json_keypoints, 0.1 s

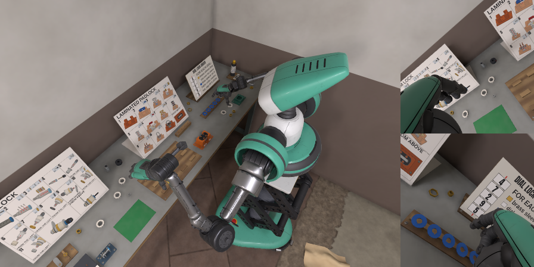R 486 -267 108, 9 -2 -100, 100 -1 9, 72, tips 15 -12 123, 15 105 124, 6 44 74, -10 40 66, -21 39 60. L 328 497 381, 0 0 -100, -100 0 0, 96, tips 15 12 123, 21 -106 124, 4 -106 125, -13 -107 122, -28 -104 102. Base. Camera -48 731 1127, 36 -52 -77, -82 -57 0
{"right": {"points": [475.8, -265.0, 227.3, 440.7, -267.0, 103.7, 532.3, -267.7, 111.9], "thumb": [14.9, -12.5, 122.8], "index": [15.5, 105.3, 123.8], "middle": [6.3, 43.6, 74.1], "ring": [-9.6, 40.4, 65.8], "little": [-21.3, 39.1, 59.7]}, "left": {"points": [328.4, 496.8, 501.4, 270.3, 497.1, 381.5, 386.3, 496.9, 381.4], "thumb": [15.0, 12.0, 123.1], "index": [21.1, -105.7, 124.2], "middle": [4.0, -106.2, 125.3], "ring": [-12.5, -106.9, 121.5], "little": [-28.2, -104.4, 102.2]}, "base": [0.0, 0.0, 0.000]}

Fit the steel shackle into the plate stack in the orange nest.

{"right": {"points": [475.3, -264.1, 236.0, 443.3, -266.2, 112.6, 528.8, -266.8, 120.3], "thumb": [14.9, -5.5, 124.8], "index": [14.5, 98.3, 125.8], "middle": [6.3, 43.5, 74.0], "ring": [-9.6, 40.7, 65.4], "little": [-21.2, 39.2, 59.8]}, "left": {"points": [327.8, 497.8, 501.2, 269.7, 498.0, 381.3, 385.7, 497.8, 381.2]}, "base": [0.1, -0.3, 0.000]}
